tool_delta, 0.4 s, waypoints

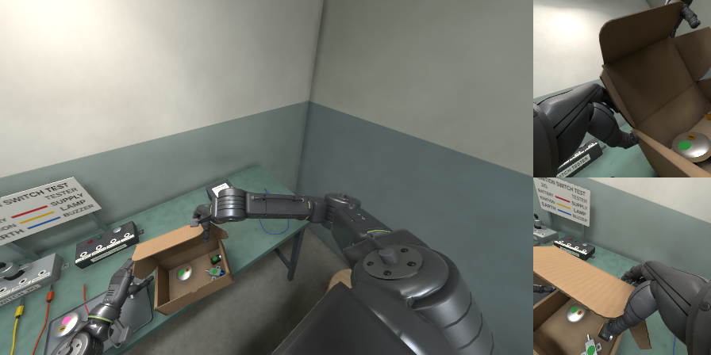R -203 470 319, -35 91 -20, -53 -2 85, 76, tips 9 -6 104, 17 82 105, 4 83 105, -10 83 102, -23 83 88. L -367 573 245, 23 62 75, 14 74 -65, 49, tips 13 -9 105, 14 -71 105, 3 -70 105, -11 -70 102, -23 -71 92. Base. Camera 1504, 0 64 77, 100 0 0

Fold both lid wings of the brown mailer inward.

R571483545521478484487t506504501i500501500m500500500r500500500l500499500 L503501502500501501499t500500500i506502500m500500500r500500500l500501499 B500500500
